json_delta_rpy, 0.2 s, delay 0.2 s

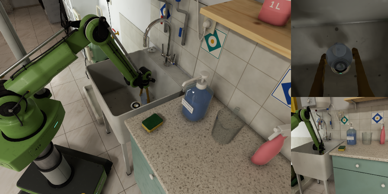R 491 633 46, 0 0 -100, 80 -60 0, 86. Camera 774 -367 1112, -19 68 -71, 96 27 0

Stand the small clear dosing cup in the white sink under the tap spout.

{"arm": {"grip": 1.00}}
